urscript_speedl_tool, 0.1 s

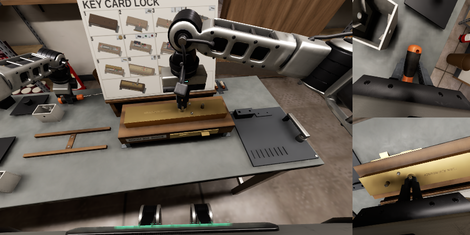R 18 323 300, 0 100 0, -99 0 -12, 7. L -488 453 455, -32 95 7, -29 -17 94, 33. Base. Head -1 53. Camera 466, 0 80 60, 100 0 0

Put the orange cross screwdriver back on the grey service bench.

speedl(in_tool([0.000, 0.000, 0.031, 0.00, 0.00, 0.00]), a=5) # right
rq_move(254) # right
speedl(in_tool([0.000, 0.000, 0.000, 0.00, 0.00, 0.00]), a=5) # left
rq_move(201) # left
set_base([0.000, 0.000, 0.00])
set_head([0.00, 0.00])
